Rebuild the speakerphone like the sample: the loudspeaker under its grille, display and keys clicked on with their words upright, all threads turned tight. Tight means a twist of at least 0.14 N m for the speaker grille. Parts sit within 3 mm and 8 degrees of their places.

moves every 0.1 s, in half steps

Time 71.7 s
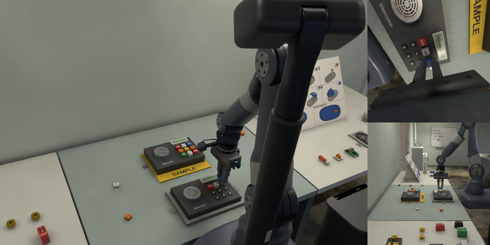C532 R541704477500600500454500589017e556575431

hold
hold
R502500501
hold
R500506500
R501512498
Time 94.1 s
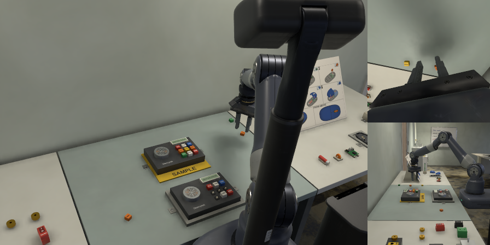C532 R570702556500600499414500552034e565602478

R532532601503480500500
R519538563503486500500
R508538529503492500500
R502520507503496500500
R500506500
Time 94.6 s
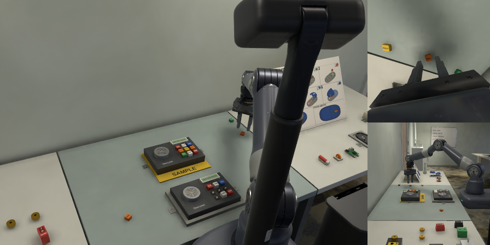C532 R574710568500600500410500543034e568618490

hold
hold
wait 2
R500496497
hold
hold
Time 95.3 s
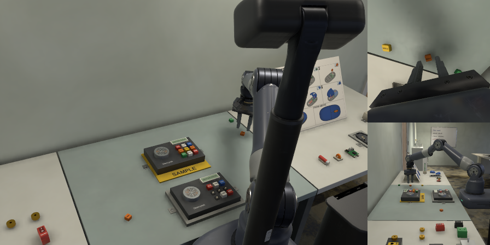C532 R574710568500600500410500543034e568618490

R500498497
hold
R500498497
R501506498
R501518498
R501528498
R501532498500502500500
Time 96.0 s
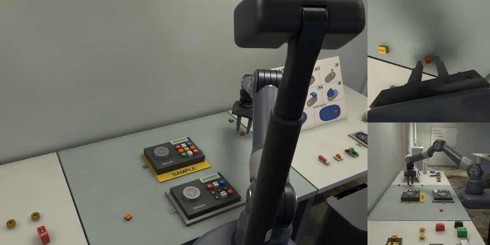C532 R574714568500600500410500543034e568619491

R501524498500502500466
hold
R501500498
hold
hold
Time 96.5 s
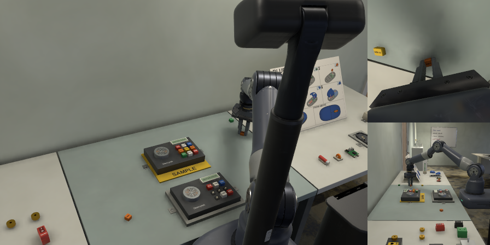C532 R574717568500600500410500544018e568621492

hold
R500490497500502500500
R500476497500508500500
R495454483500522500500
R488434463500542500500
R481432434500558500500
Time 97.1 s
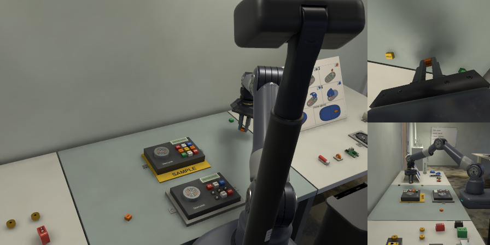C532 R573708564500600500419500559017e567613487

R471448404498568499500
R466470384498572499500
R462486379498572499500
R464496380500572500500
R464500378500574500500
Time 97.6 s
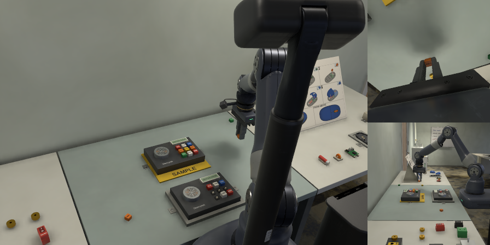C532 R565701538500600500466500594017e563591466

R464500378497572500500
R464500378497572500500
R465500379498572499500
R465498379500572500500
R462498379499574502500
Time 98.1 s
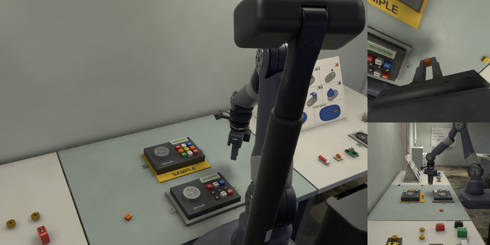C532 R554701502500600501539499592017e559579445

R464500380499572502500
R466502387498568499500
R469502394498566499500
R476508420499552502500
R487516452499536502500
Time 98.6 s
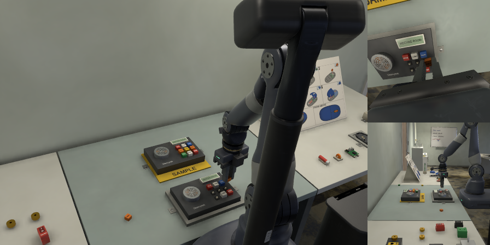C532 R545701475501600501583499556017e558574426

R495516481497520500500
R498508493
hold
hold
hold
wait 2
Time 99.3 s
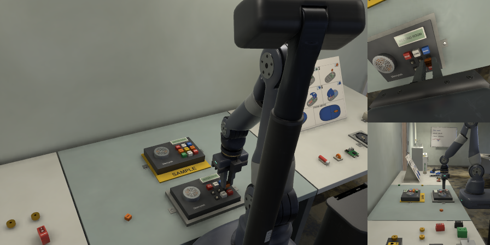C532 R544704471500600500589500545017e557574427

R500502503
hold
R502500501
hold
hold
R499508502
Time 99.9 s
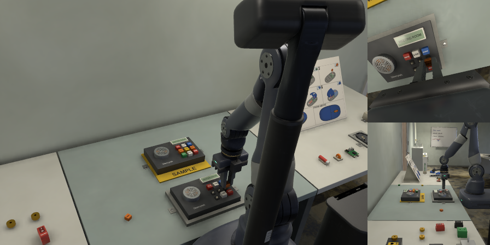C532 R544704471500600500589500545017e557574427

R499514502
R500516503
R502516501
R500518500
R500516500
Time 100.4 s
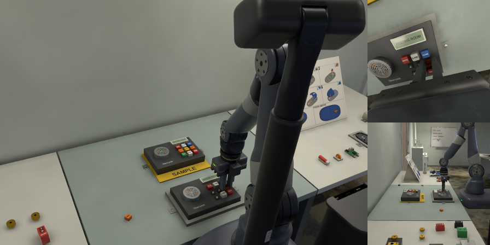C532 R544708471500600499589500545017e556575432

R500518500
R500524500500500500500
hold
hold
hold
R500510500
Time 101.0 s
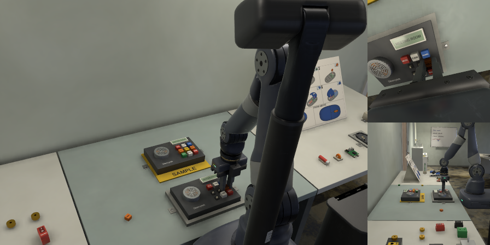C532 R544708471500600500589500545018e555576433

R500498500
R500496500
hold
hold
R500496500500500500510
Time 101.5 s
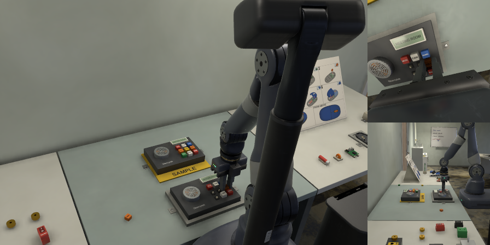C532 R543708471500600500589500545018e556576432

R500496500500500500506
hold
hold
R502490501
R502474501
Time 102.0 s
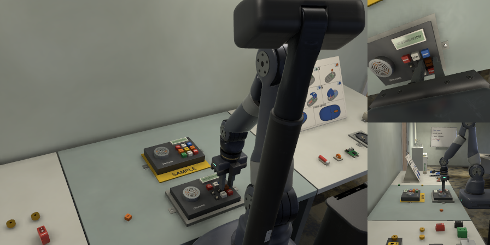C532 R543707472500600500589500545024e556575431

R502468524500512500511
R502472565500530500500
R502484601500542500500
R503494619500548500500
R504498628500550500500
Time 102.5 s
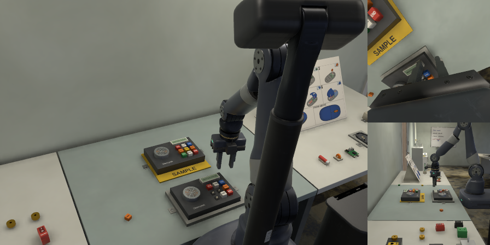C532 R544701495500600500599500513035e556577438

R505500631500552500500
R506500632500552500500
R506500629501550498500
R504500628501550498500
R504500628503550500500
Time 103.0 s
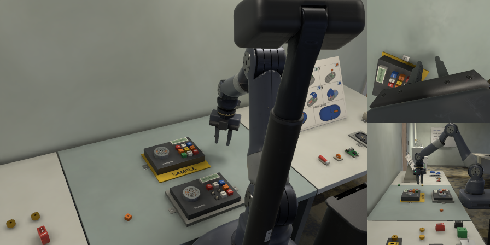C532 R545701527500600499595499470035e555589462

R505500631503552500500
R505498631503552500500
R503498632501552498500
R505498631500550500500
R504504615502544501500
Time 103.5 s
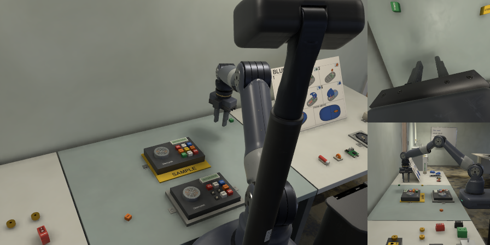C532 R547701566500600498567499426035e554611485

R503514596503538500500
R502520585503534500500
R502528560503528500500
R501532531503522500500
R500520510503512500500
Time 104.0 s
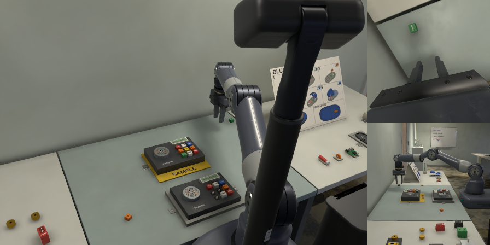C532 R548709582500600499544499410035e554637498

hold
R500498500
hold
hold
hold
B500498500
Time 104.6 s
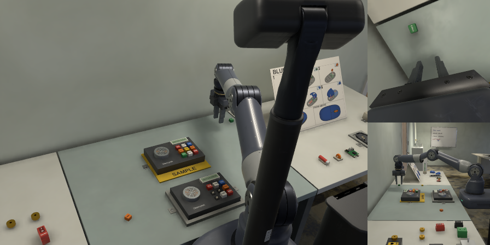C532 R548709582500600500544500410035e554637498

B501495500
B501493500
B501492500
B502491500
B502490500
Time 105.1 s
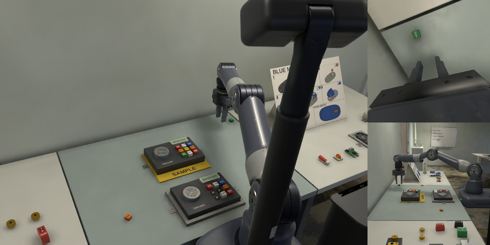C532 R551709584500600500544500410035e557637501

B502490500
B501492500
B501493500
B501494500
B501496500
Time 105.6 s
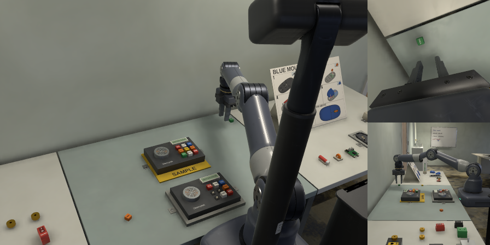C532 R554709587500600500544500410035e561637503

hold
hold
hold
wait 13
R512498501500500500538
R526500503
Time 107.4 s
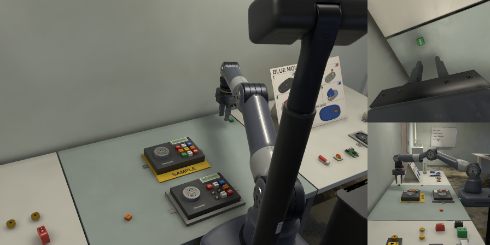C532 R554709587500600500544500410035e561638504

R543502506
R552502508500498500500
R547502509
R532500505
R516500500
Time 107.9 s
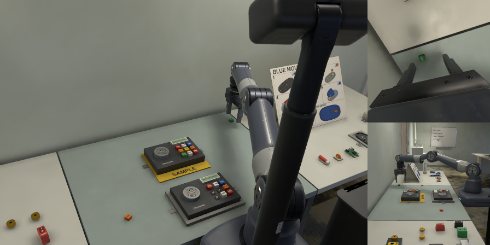C532 R566710589500600500545500411073e567642505

hold
hold
hold
hold
R500496497
R498496496
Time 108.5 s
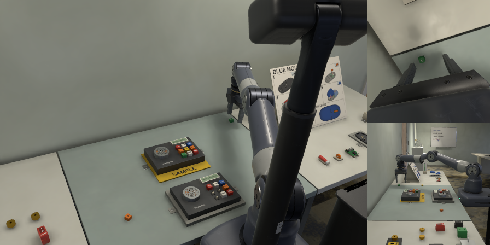C532 R567710589500600500545500411073e568642505

hold
hold
hold
R501512498
R501526498
R501534498
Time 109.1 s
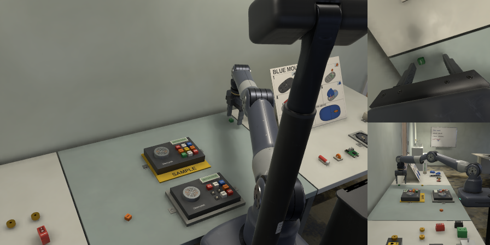C532 R567714589500600500545500411073e567643505

R500530500502500501460
R500518497500500500460
R500504497500500500460
R498498499500500500460
R501498498500500500460
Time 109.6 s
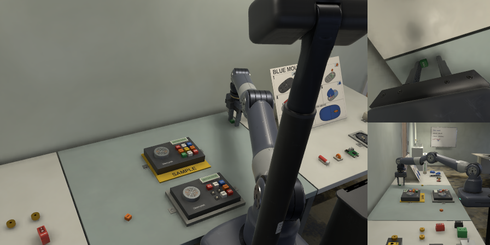C532 R567717589500600500545500411038e567645506

R501498498500500500460
R501496498502500501467
hold
hold
hold
R500496497500498500500
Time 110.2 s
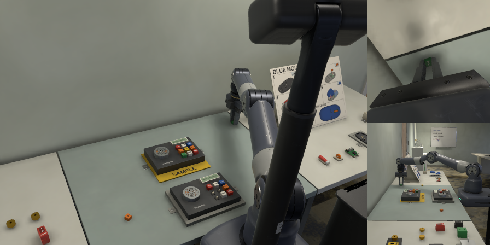C532 R567717589500600500545500411018e568644505

R500482497500492500500
R498464493500484500500
R494442472500464500500
R489428446500444500500
R482442420500434500500
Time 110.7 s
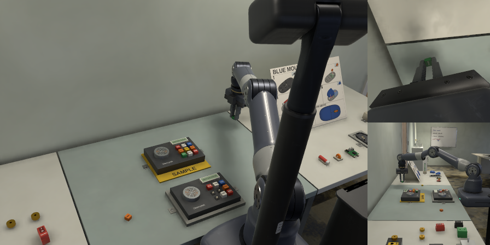C532 R565706584500600500567500426017e567629501

R478464402500430500500
R475480389500428500500
R471490378500422500500
R470498373497420500500
R471500371497418500500
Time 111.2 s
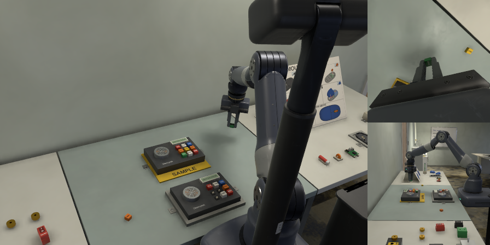C532 R558701554500600501599500487017e564599480

R471500371497418500500
R471500371497420500500
R471500368497418500500
R471500371499416502500
R472500374499418502500
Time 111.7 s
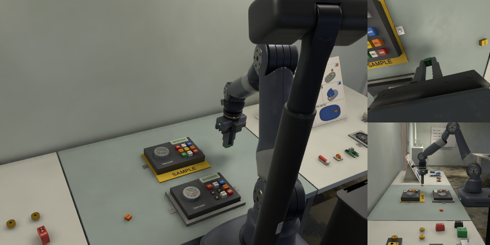C532 R550701520500600501580500560017e561584459

R472500374499418502500
R472500377498420499500
R472500374498418499500
R472500374499418502500
R473500375499420502500
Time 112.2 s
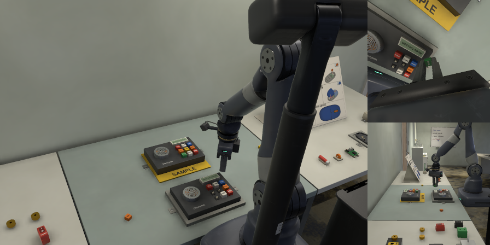C532 R541701486500600501515499599017e561575437

R474500378497420500500
R475502389497426500500
R482508420497444500500
R490516451499462502500
R493516479499480502500
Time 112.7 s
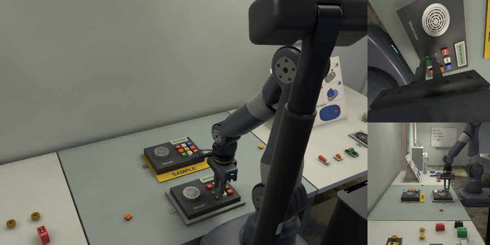C532 R535703460500600500457500590017e563573423

hold
R500500500
R502498501500500500500
R502500501
R500504503
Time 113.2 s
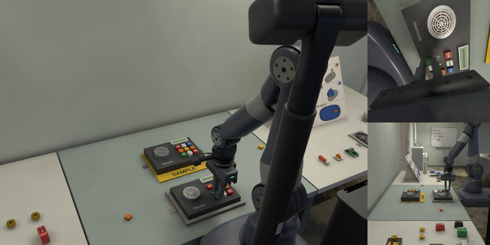C532 R535704460500600500454500589017e563573424

R500510500
R500514500
R502516501
R502516501
R500516500
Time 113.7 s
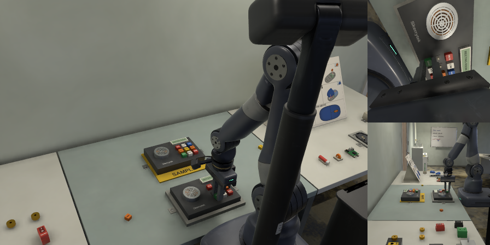C532 R535707460500600500454500589017e559574428

R501516498
R501518498
R501522498
hold
hold
R501518498
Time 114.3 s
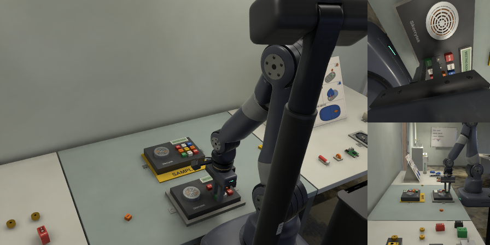C532 R535708460500600501454499589018e559574429

R501508498
R501496498
R501494498
hold
hold
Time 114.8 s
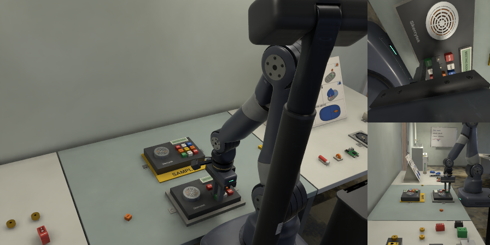C532 R535708460500600500454500589017e559574428

hold
R500498500500500500510
R500500500500500500506
R500498500
hold
R500498500
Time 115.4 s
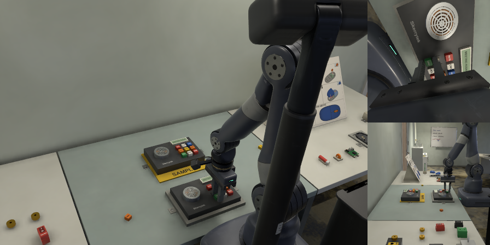C532 R535708460500600500454500589023e559574428

R500486500
R496472499500504500511
R468470493500516500500
R434474484500528500500
R406486477500538500500
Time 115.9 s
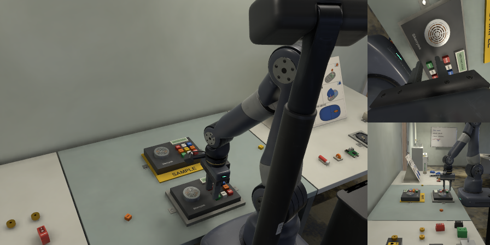C532 R527702458500600500465500594034e561573424

R391496473500542500500
R384500473500544500500
R381500473500544500500
R383500472499544502500
R380502472499544502500
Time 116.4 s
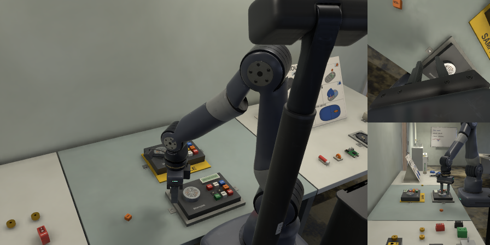C532 R496701450501600500505500600034e545577427

R383502472499544502500
R384504473499544502500
R394518476500542500500
R412534479500536500500
R446538488500526503500
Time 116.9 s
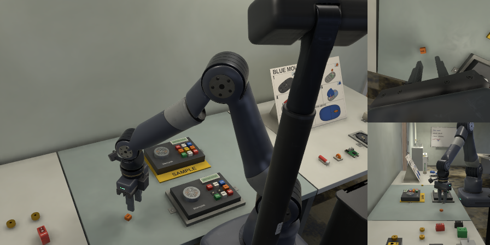C532 R466705443501600500543499590034e523586428

R478534496500518503500
R498518499
hold
hold
R502500501
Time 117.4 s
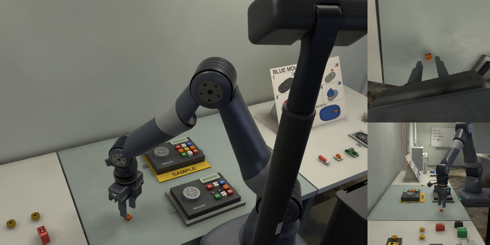C532 R463709443500600500550500587034e519588429

R502502501
R501514498500504500500
R501526498500508500500
R500532500500506500500
R502530501500502500466
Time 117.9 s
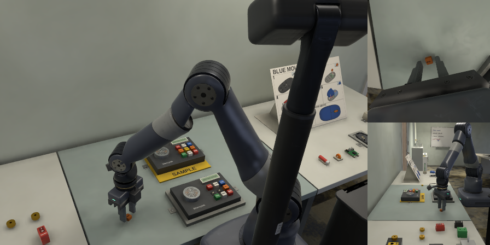C532 R463715443500600500553500585034e516591429

R503518500
hold
hold
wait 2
R502496501
R502484501500502500500
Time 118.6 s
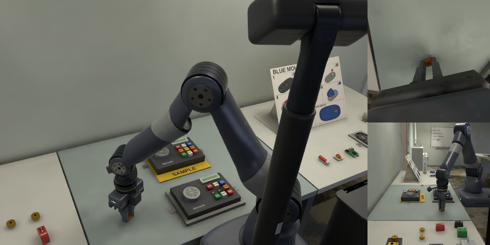C532 R463717442500600500553500585017e515592430

R506466502500506500500
R527444508500512500500
R552430515500516500500
R582440526500520500500
R603462534500522500500
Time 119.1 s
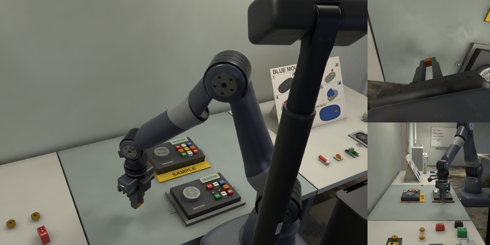C532 R473703446500600500563500578017e529583429

R613482537500524500500
R616494537500524500500
R617498538501522498500
R617500538501522498500
R617500538501522498500
